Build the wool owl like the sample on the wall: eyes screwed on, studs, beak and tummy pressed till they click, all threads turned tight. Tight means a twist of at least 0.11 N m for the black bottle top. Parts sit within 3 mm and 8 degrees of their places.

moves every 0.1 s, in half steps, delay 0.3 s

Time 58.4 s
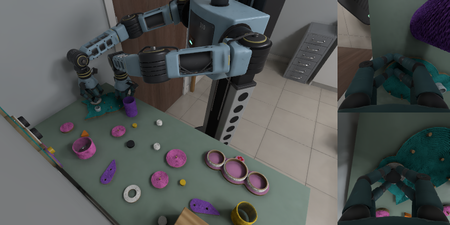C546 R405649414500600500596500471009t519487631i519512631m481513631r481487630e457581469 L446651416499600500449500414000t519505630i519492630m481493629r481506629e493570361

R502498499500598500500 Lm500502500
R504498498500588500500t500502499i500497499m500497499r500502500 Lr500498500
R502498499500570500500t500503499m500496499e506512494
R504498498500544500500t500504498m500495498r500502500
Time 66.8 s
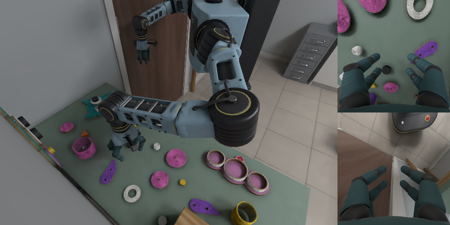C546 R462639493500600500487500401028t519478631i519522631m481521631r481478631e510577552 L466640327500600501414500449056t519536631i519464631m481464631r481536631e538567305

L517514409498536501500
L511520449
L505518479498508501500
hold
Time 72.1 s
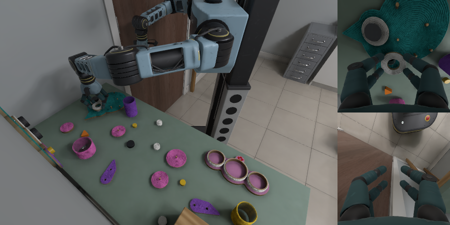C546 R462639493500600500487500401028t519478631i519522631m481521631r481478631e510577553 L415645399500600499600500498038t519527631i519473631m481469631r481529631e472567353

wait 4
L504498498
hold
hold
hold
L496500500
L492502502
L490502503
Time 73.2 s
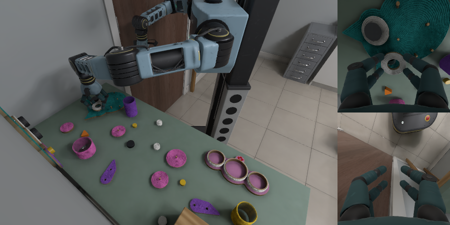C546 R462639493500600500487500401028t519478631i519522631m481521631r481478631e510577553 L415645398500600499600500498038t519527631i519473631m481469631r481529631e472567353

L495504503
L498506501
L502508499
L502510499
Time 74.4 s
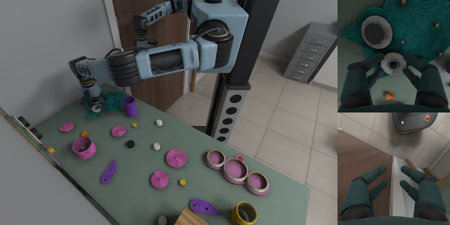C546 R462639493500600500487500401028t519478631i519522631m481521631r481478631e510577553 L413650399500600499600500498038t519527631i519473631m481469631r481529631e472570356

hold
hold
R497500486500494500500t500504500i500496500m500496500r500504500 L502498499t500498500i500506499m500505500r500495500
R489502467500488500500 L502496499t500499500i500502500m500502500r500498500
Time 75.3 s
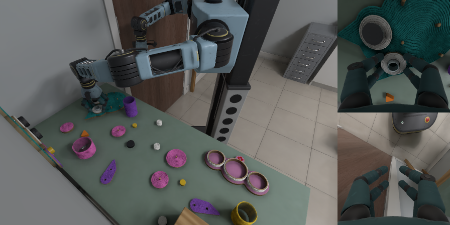C546 R461640489500600500493500400021t519482631i519519631m481518631r481481631e506578550 L413651399500600499600500498040t519528631i519472631m481469631r481530631e472570356

R447514340499434503500t500504500i500496500m500496500r500504500e403516364 L543444457500438500500t500495500i500505500m500506500r500494500
R446514339499434503500t500504500i500496500m500496500 L565450431500404500500t500490500i500510500m500512500r500488500
R446512343499436503500t500504500i500496500m500496500r500504500 L582464416500380500500m500512500e549460397
R452512358498442501500t500504500i500496500m500496500r500504500 L589480407502366499500t500495500i500505500m500505500r500495500e560468396
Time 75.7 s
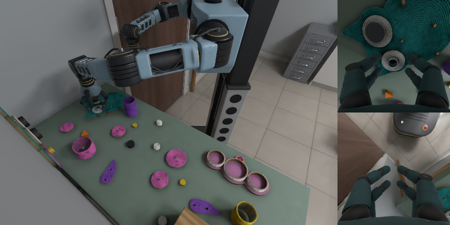C546 R451642464501600501529500404011t519487631i519514631m481513631r481486631e485586528 L414646397500600500600500507049t519533631i519467631m481465631r481534631e473566350

R459516381498450501500t500504500i500496500m500496500 L592490405502362499500t500498500i500503500m500505500r500496500
R474520421497466504500t500504500i500496500m500496500r500504500 L592496405501360497500t500497499i500505499m500505499r500495499
R485526458497482504500t500504500i500496500m500496500r500504500 L593498407501360497500t500499500i500502500m500503500r500498500
R495520487i500496500 L592500405498360496500t500497499i500505499m500504499r500495499
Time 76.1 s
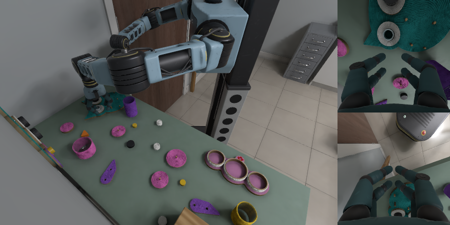C546 R443645441501600501558500418003t519491631i519510631m481510631r481490631e476586510 L425640386499600500580501559031t519523631i519476631m481475631r481524631e480561337

Rt500501499i500497499m500498499r500502499 L593500407499360498500t500501500i500499500m500499500r500501500
Rt500504498i500494497m500495498r500505498 L592502405499360498500r500501500
R501500502i500494497m500494498 L593504407501362497500
L587512413501370497500t500501501
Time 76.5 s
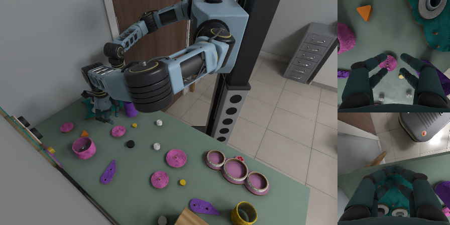C546 R440648431501600501569500428000t519494631i519508632m481507631r481493631e474586499 L440639370499600501513500599026t519521631i519479631m481479631r481521631e494560320

Rm500495498 L577524423499384498500
L553532447499418498500
L531536472499454498500
Rt500503499 L513526491
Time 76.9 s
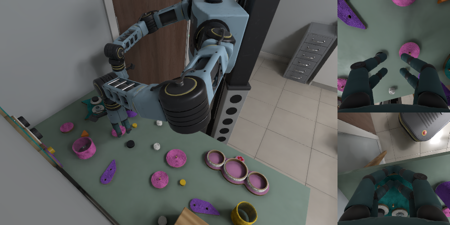C546 R440649431500600500569500428000t519495631i519507631m481506631r481493631e474587499 L455640354499600501439499579028t519522631i519478631m481478631r481522631e514563309

Ri500495498m500496498
hold
hold
Rt500503499
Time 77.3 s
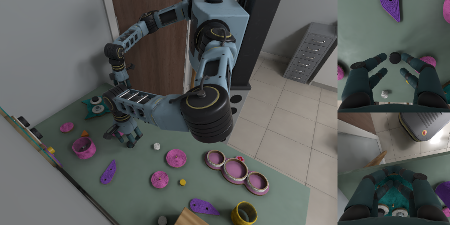C546 R440649431500600500569500428000t519494631i519507631m481506631r481493631e474587499 L462646347500600501414499552028t519522631i519478631m481478631r481522631e522565307

Rr500504498
Ri500496498
Rt500502499m500496498
L500498504
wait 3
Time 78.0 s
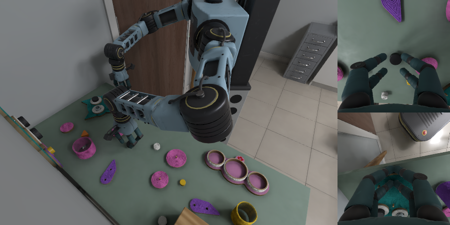C546 R440649431500600500569500428000t519494631i519507631m481506631r481493631e474587499 L462646347500600500414500552028t519522631i519478631m481478631r481522631e522565307

hold
L501504506
Rm500497498 L498510510
L498518513
Rr500503498 L497522511e476496506
L499526507
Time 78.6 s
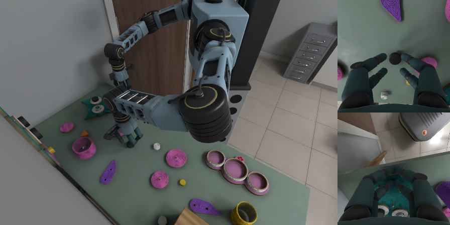C546 R440649431500600500569500428000t519494631i519507631m481506631r481493631e474587499 L461646347500600500414500552028t519522631i519478631m481478631r481522631e521565307

L500526504
L504524503
L503518501t500494499i500504500m500504500r500496500
hold
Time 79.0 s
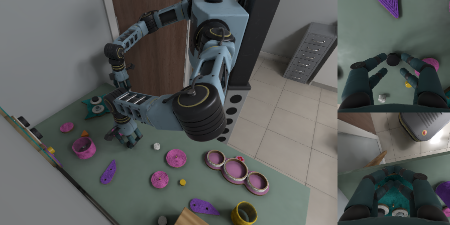C546 R439649431500600500569500428000t519494631i519507631m481506630r481493630e474586499 L461650349500600500414500552028t519522631i519478631m481478631r481522631e518565308

L501504502t500495500
Rt500502499i500497498 Lt500496500i500504500m500504500r500496500
Lt500496500m500504500r500496500
Lt500495500i500504500r500496500
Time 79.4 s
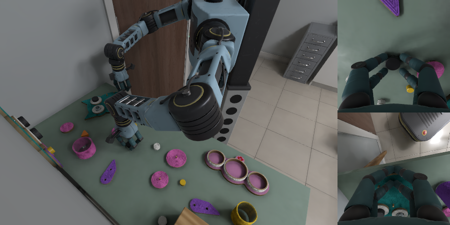C546 R440649431500600500569500428000t519494631i519507631m481506630r481493630e474586499 L461654349500600500414500552021t519518631i519481631m481481631r481519631e517565308

Li500504500m500504500r500496500
Rt500501499 Lt500498500m500504500r500496500
Lt500501500i500499500m500499500r500498500
Lt500497499i500504499m500504499r500496499
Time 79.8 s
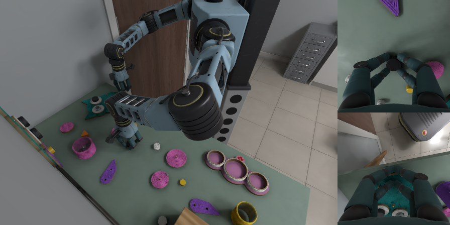C546 R440649431500600500569500428000t519494631i519508631m481506630r481493630e474586499 L461654349500600500414500552014t519514631i519484631m481484631r481515631e516565308

L503498501t500495498i500507497m500506497r500493497
L503486501
L498470505500496500500m500507498
L483444523500476500500i500506498m500506498
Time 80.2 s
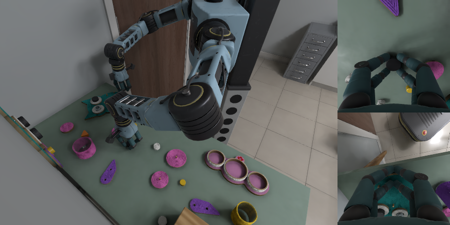C546 R440649431500600500569500428000t519494630i519507630m481506630r481493630e474586499 L461654349500600500414499552013t519513631i519485631m481485631r481514631e516565308

Rt500502499i500496499 L464430542500450500500
Re499502498 L436432568500414500500e422474532
L416448590499388498500
L403466604499372498500
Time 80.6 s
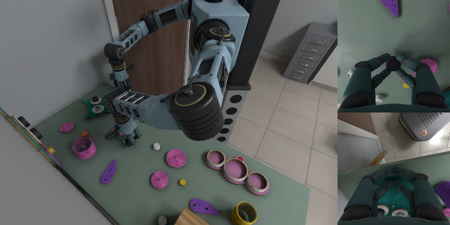C546 R440649431500600500569500428000t519494630i519507630m481506630r481493630e474586499 L459648351500600500411499546010t519512630i519486630m481486630r481513630e517565308

L400478610500366500500
L400490610501364502500e385494595
L400494610501364502500e396496603
L400496610501362502500
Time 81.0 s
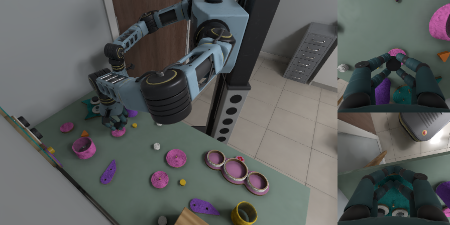C546 R439649431500600500569500428000t519494630i519507631m481506630r481493630e474586499 L443640367501600500403501475010t519512630i519486630m481486630r481513630e497560319

L402498609499364503500
L409504601499374503500
L420508588499390503500
L440518566501418502500
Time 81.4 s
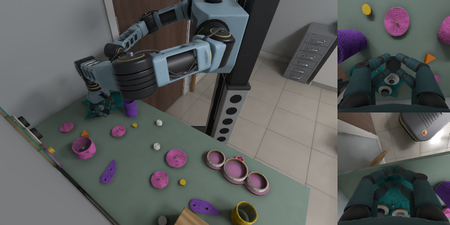C546 R439649431500600500569500428000t519494630i519507631m481506630r481493630e474586499 L426639385501600500449500414010t519512630i519486630m481486630r481513630e480560337

L460526544502444504500
L480528522502468504500
L493524508
L498516501
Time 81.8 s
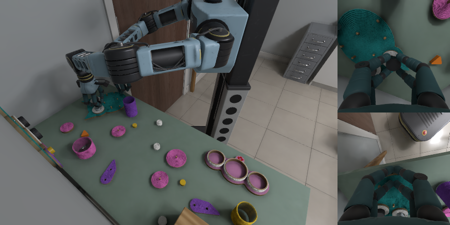C546 R439649431500600500569500428000t519494630i519507631m481506630r481493630e474586499 L415641397501600500497500400010t519512630i519486630m481486630r481513630e473563351

L502508499
hold
hold
hold
